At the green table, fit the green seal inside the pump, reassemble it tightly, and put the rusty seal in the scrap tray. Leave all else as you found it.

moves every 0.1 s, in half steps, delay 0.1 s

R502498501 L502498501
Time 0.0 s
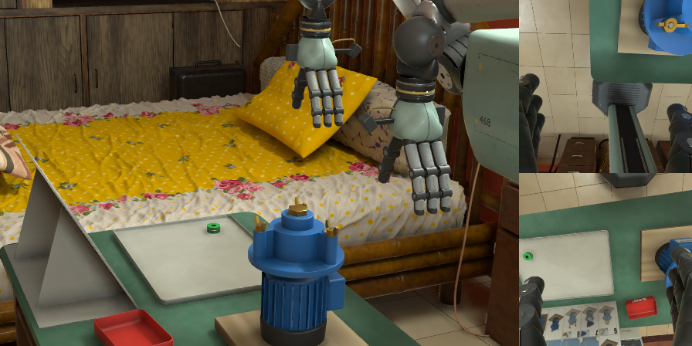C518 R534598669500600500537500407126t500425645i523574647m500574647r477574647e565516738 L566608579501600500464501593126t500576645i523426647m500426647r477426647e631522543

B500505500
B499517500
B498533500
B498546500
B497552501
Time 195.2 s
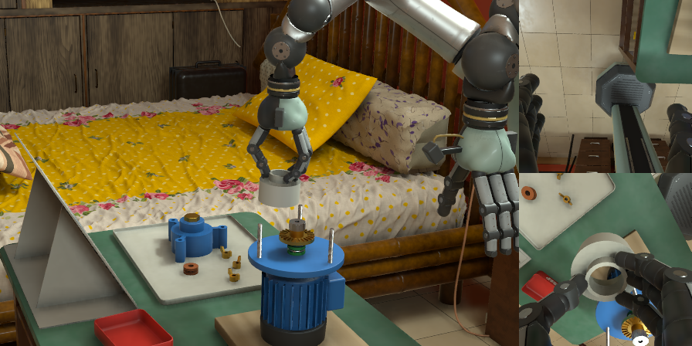C518 R518618637500600500599500487037t500473644i523518645m500528647r477516645e560535700 L583607540501600500464501593126t500576645i523426647m500426647r477426647e650523508

R518448385500482500500e511464393
R521472380500482500500e505488392
R518490388500484500500e502502400
R515498407498488499500e503506414
R512512440498492499500
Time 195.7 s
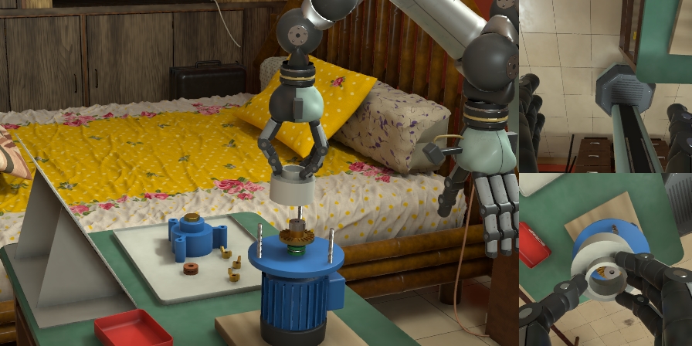C518 R523609606500600501600500503037t500473644i523518645m500528647r477516645e563526672 L583608540501600500464501593126t500576645i523426647m500426647r477426647e650523508

R508522470499494502500
R504518489
hold
R501498503
hold
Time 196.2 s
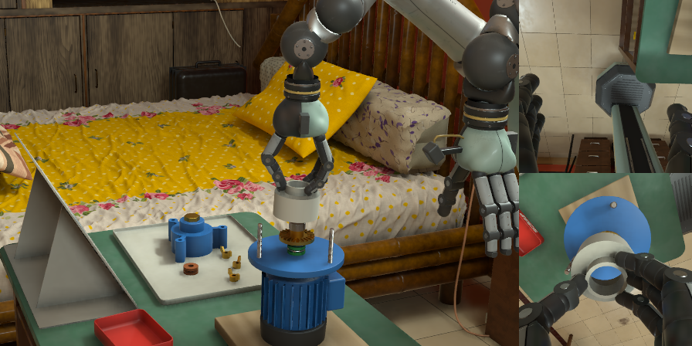C518 R524612600500600500600500507037t500473644i523518645m500528647r477516645e563528664 L583608540501600500464501593126t500576645i523426647m500426647r477426647e650523508

hold
Rt500513497m500482495
R501498505
hold
R501498505
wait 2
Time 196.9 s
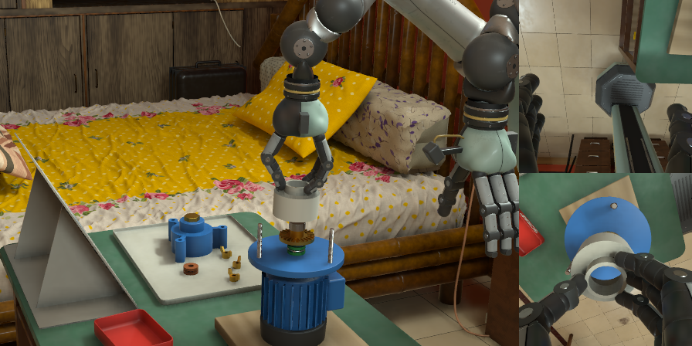C518 R524612600500600500600500507037t500473645i523518645m500527647r477516645e563528665 L583608540501600500464500593126t500576645i523426647m500426647r477426647e650523508

hold
R503502502499500497500
R505508503499500495500
R505514503499500495500
R502518504
R502520504
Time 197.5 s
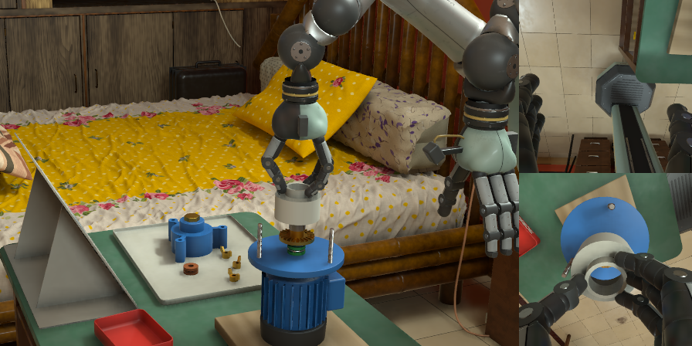C518 R525614600503600500600497507037t500473645i523518645m500527647r477516645e562529665 L583608540501600500464500593126t500576645i523426647m500426647r477426647e650523508

R503522502
R503526502
R502530501
R501534503
R501536503
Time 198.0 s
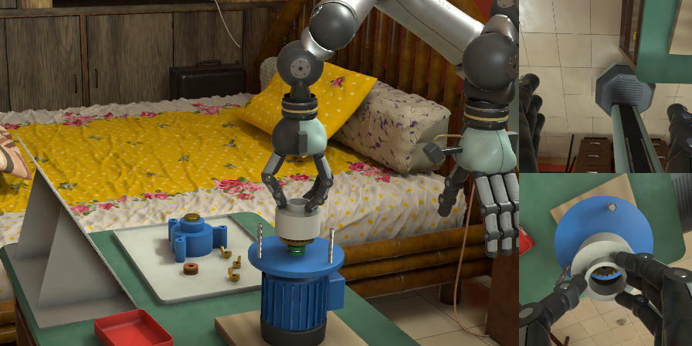C518 R525621600503600500600497507037t500473645i523518645m500527647r477516645e559533666 L584608540501600500464500593126t500576645i523426647m500426647r477426647e650523508

R502538504
R503534502
R503520502
hold
hold
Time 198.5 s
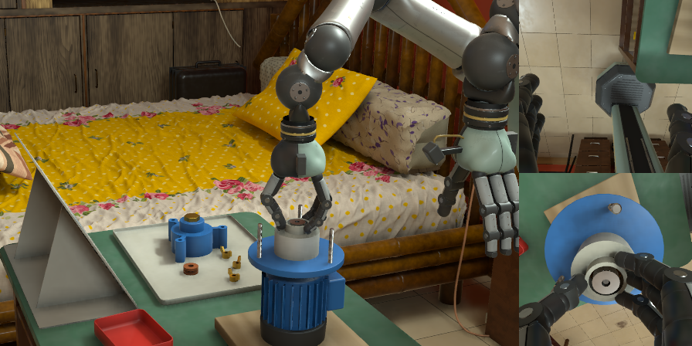C518 R525630600503600499600497507037t500473645i523518645m500527647r477516645e556537666 L583608540501600500464501593126t500576645i523426647m500426647r477426647e650523508

R501502503t500507498i500498499m500491498r500499500
Rt500501500i500501500m500500501r500501500
Rt500499500m500501500
Rt500499500i500501500r500501500
Rt500499500i500501500m500501500r500501500
Rt500498500i500502500m500501500r500502500
Rt500494500i500506500m500505500r500506500
Rt500489500i500515500m500508499r500514501
Rt500484500i500517501m500512499r500517502
Rt500480500i500516501m500514499r500518502
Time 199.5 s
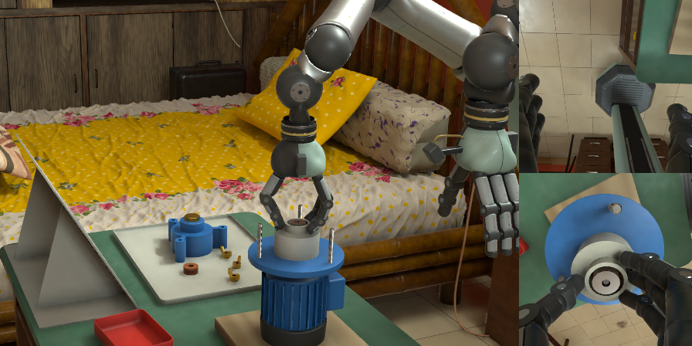C518 R525630600503600499600497507047t500468644i523525646m500533647r477523645e556537666 L584608540501600500464500593126t500576645i523426647m500426647r477426647e650523508

Rt500486500i500513501m500514500r500515501
Rt500490500i500512500m500511500r500517500
Rt500491500i500512500m500509500r500515500
Rt500490500i500512500m500509500r500513500
Rt500491500i500510500m500508500r500509500
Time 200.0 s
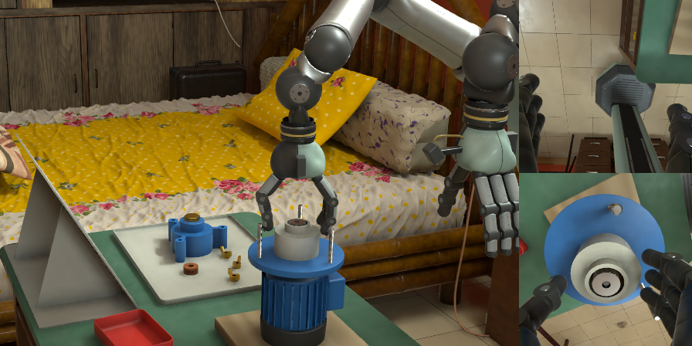C518 R525631600503600499600497507084t500449645i523546647m500550647r477547647e556538666 L583608540501600500464501593126t500576645i523426647m500426647r477426647e650523508

Rt500495500m500504500
Rt500498500
hold
Ri500501500
hold
R502486501
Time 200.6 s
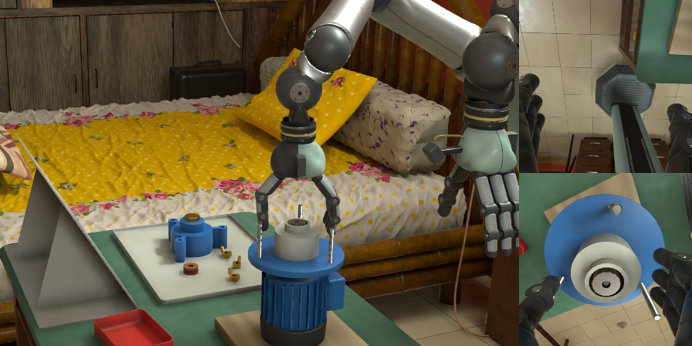C518 R525630600503600499600497507097t500442645i523556647m500557647r477556647e556538666 L583608540501600500464500593126t500576645i523426647m500426647r477426647e650523508

R502466501
R498456511500502500500
R492458526500508500500
R480470546500514500500
R468486572500520500500
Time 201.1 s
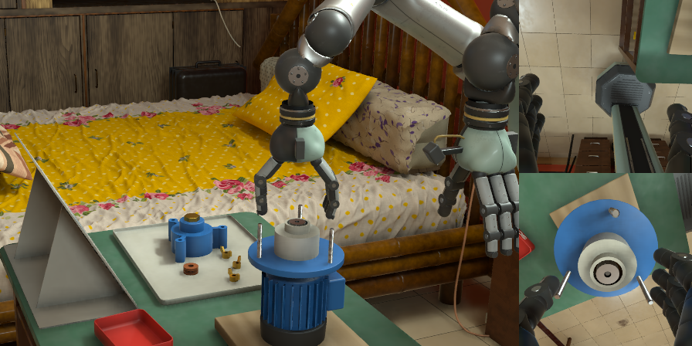C518 R524623602503600499600497504098t500442645i523556647m500557647r477556647e558534668 L584608540501600500464500593126t500576645i523426647m500426647r477426647e650523508

R456500592500526500500e496502555
R449506609502532501500
R448514613502536501500
R449526612502536501500
R450538607502534501500
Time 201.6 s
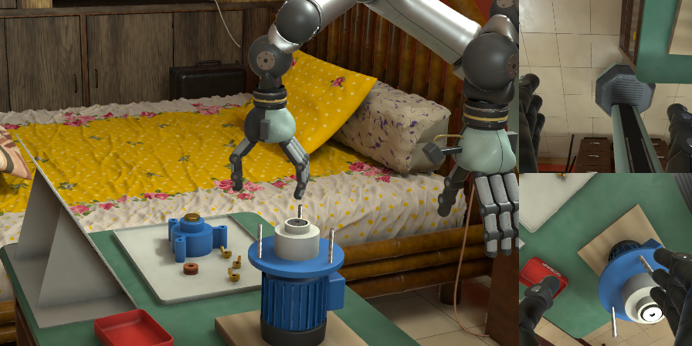C518 R511623627503600499598497478098t500442645i523556647m500557647r477556647e557535685 L583608540501600500464500593126t500576645i523426647m500426647r477426647e650523508

R450546607502534501500e489530547
R452548604502534501500
R451548605501534503500
R453548605501534503500
R453548605502534501500e486554531
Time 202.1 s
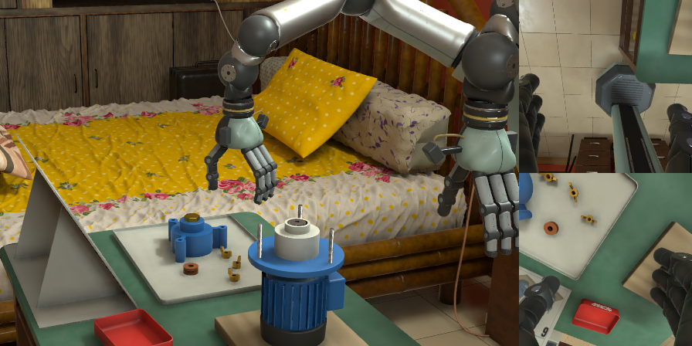C518 R497635655502600499586498448098t500442645i523556647m500557647r477556647e554544699 L583608540501600500464501593126t500576645i523426647m500426647r477426647e650523508

R452548604502534501500
R453548602503534502500
R450546603502534504500e484558507
R453546602501534503500e481560496
R456548597501532503500e480556479
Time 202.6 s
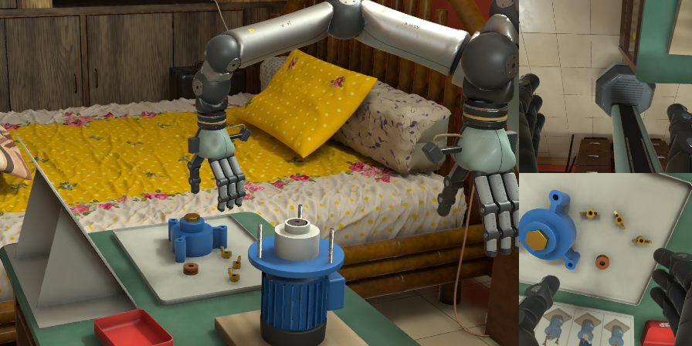C518 R482649684501600500564499423098t500442645i523556647m500557647r477556647e551558706 L583608540501600500464501593126t500576645i523426647m500426647r477426647e650523508

R457546591502530504500e476570461
R467542569501524503500
R481538545501516503500
R491526523
R499510509502502501500
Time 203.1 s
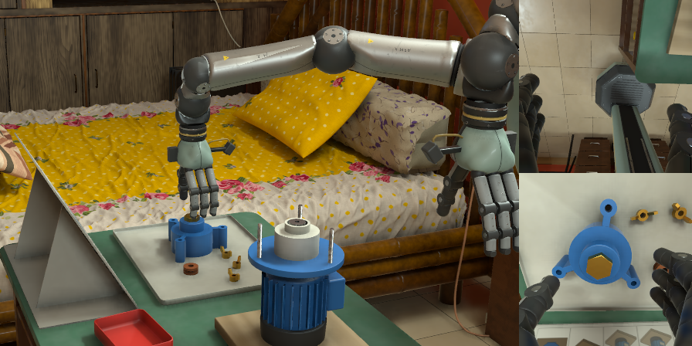C518 R471662705500600499543499410098t500442645i523556647m500557647r477556647e546574699 L583608540501600500464501593126t500576645i523426647m500426647r477426647e650523508

hold
R504496498
hold
hold
hold
R507496495
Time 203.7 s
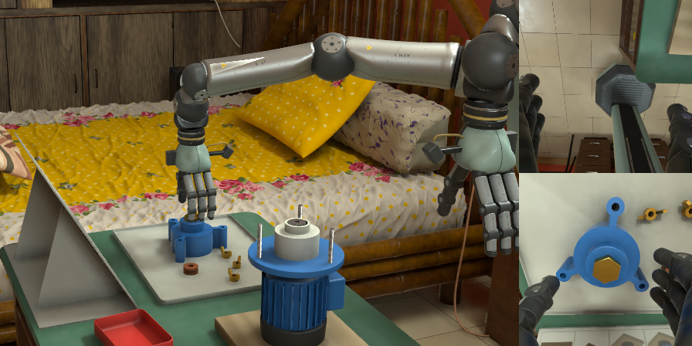C518 R471664706500600500543500410098t500442645i523556647m500557647r477556647e545577697 L583607540501600500464501593126t500576645i523426647m500426647r477426647e650523508

hold
hold
hold
R505504499500502500500t500501500i500499500
R505512499500504500500t500505500i500496500m500496500r500496500
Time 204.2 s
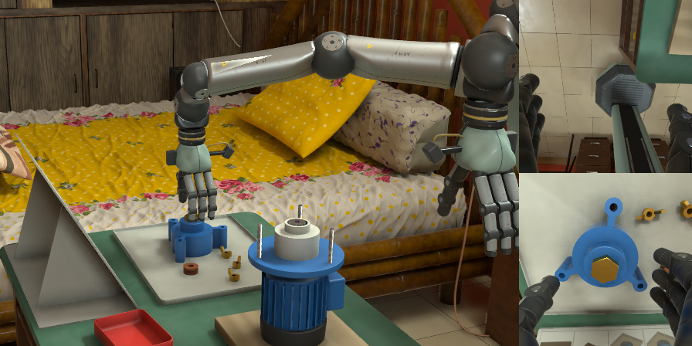C518 R471663706500600500542500409098t500442645i523556647m500557647r477556647e546576698 L583607540501600500464501593126t500576645i523426647m500426647r477426647e650523508

R505518499500504500500t500508500i500493500m500492500r500493500
R504522500500504500500t500511500i500490500m500490500r500490500
R504524500t500509500i500489500m500489500r500489500
R505522499t500507500i500488500m500489500r500489500
R505518499t500505500i500488500m500488500r500488500
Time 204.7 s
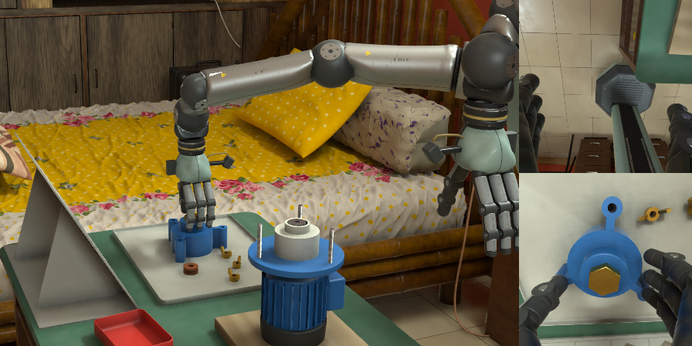C518 R471670705501600500540500408076t500452645i523545647m500545647r477545647e545580696 L583608540501600500464501593126t500576645i523426647m500426647r477426647e650523508

R504512500t500506500i500488500m500488500r500488500
Rt500507500i500488500m500488500r500488500
Rt500508500i500488500m500488500r500488500
Rt500510500i500495500m500499500r500495500
Rt500511500i500495500r500494500
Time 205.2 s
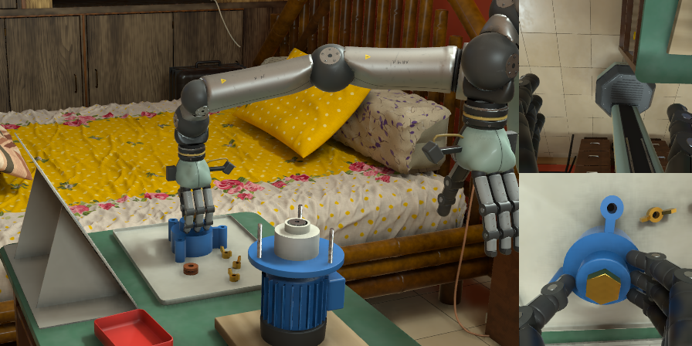C518 R471672705501600500540500408054t500460645i523528647m500531647r477528647e545582696 L583608540501600500464501593126t500576645i523426647m500426647r477426647e650523508

Rt500504499i500498499m500496499r500497499
Rt500512497i500493498m500488497r500493498
Rt500522494i500488496m500480495r500488496
R505496499t500525492i500487496m500480495r500488496
R505484499t500527492i500487497m500479495r500487497
R505472499m500479495
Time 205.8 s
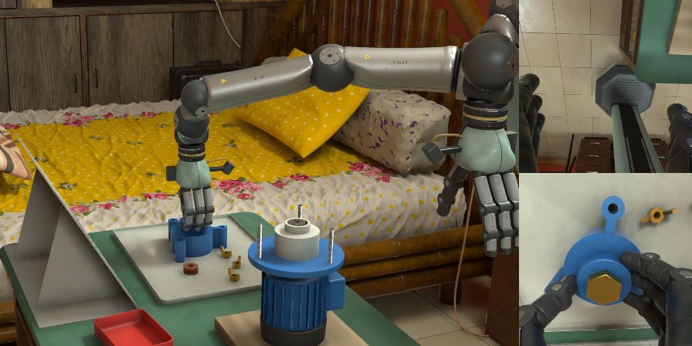C518 R471672706501600500540500408050t500464645i523523645m500532647r477523646e545582696 L583608540501600500464501593126t500576645i523426647m500426647r477426647e650523508

R505464499
R505462499
R505470499
hold
hold
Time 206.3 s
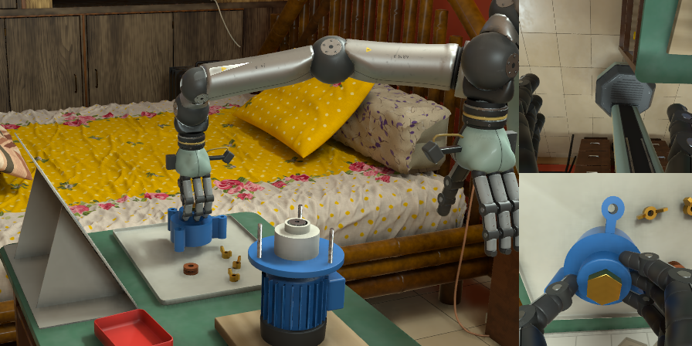C518 R471666706500600500540500408050t500464645i523522646m500531647r477523646e545578697 L583607540501600500464501593126t500576645i523426647m500426647r477426647e650523508

hold
R508472493
R512448486500496500500
R523428465499488502500
R536420442500482500500
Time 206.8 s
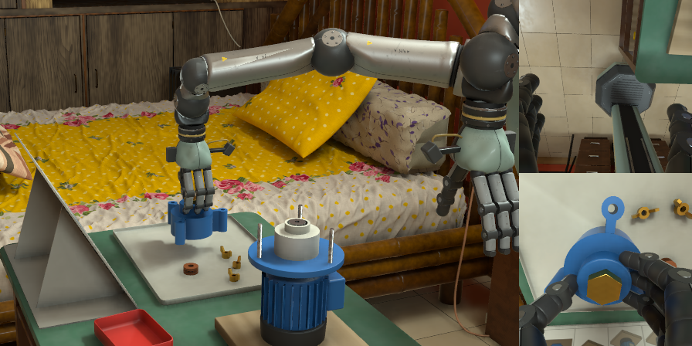C518 R472660704501600500542500409050t500464645i523522646m500531647r477523646e546574698 L583608540501600500464501593126t500576645i523426647m500426647r477426647e650523508

R545418422500474500500
R550426409500468500500
R551430404500468500500
R551430404501468498500e511450488
R551428404499466497500e513442477
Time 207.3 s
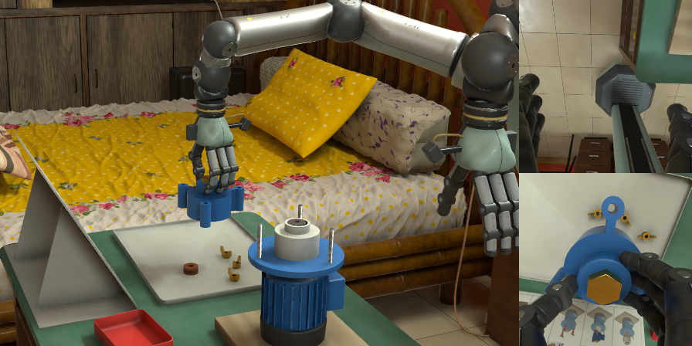C518 R483640682499600500564501423050t500464645i523522646m500531647r477523646e552558708 L583607540501600500464501593126t500576645i523426647m500426647r477426647e650523508

R551428404498468499500e512438468
R551430404498468499500e512438459
R550430406500468500500e512442451
R549428403500466500500e516440445
R551430404498466499500e516444440
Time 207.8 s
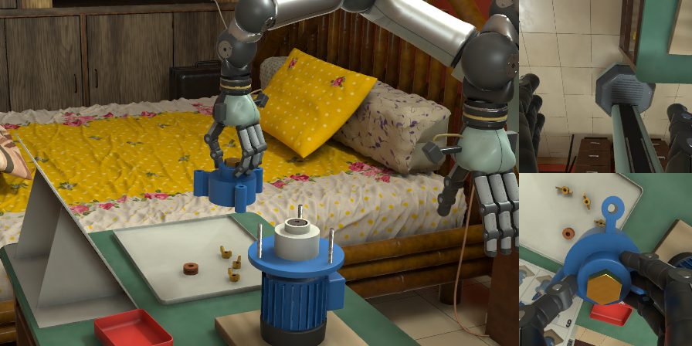C518 R497622656499600500585501447050t500464645i523522646m500531647r477523646e556541701 L583608540501600500464501593126t500576645i523426647m500426647r477426647e650523508

R552434403498468499500e517450438
R552442403500468500500e520452433
R554454395500466500500e519460428
R557470394498466499500e512476431
R556484391498466499500e508488431
